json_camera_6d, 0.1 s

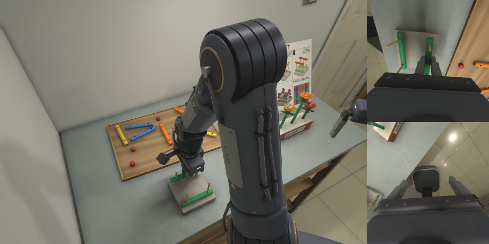R 505 46 685, -4 69 72, 96 23 -17, 110. L 11 168 766, -4 70 71, -47 -64 61, 15. Base. Camera 1557, 4 -69 -72
{"right": {"position": [0.505, 0.046, 0.685], "rotation": [0.282, -0.685, 0.671, 0.959, 0.227, -0.171], "gripper": 0.110}, "left": {"position": [0.011, 0.168, 0.766], "rotation": [-0.884, 0.311, -0.349, -0.466, -0.645, 0.606], "gripper": 0.015}, "base": [0.000, 0.000, 0.000]}

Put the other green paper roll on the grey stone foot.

{"right": {"position": [0.505, 0.046, 0.684], "rotation": [0.282, -0.686, 0.671, 0.959, 0.228, -0.171], "gripper": 0.110}, "left": {"position": [0.010, 0.184, 0.783], "rotation": [-0.884, 0.313, -0.347, -0.466, -0.648, 0.603], "gripper": 0.012}, "base": [0.000, 0.000, 0.000]}
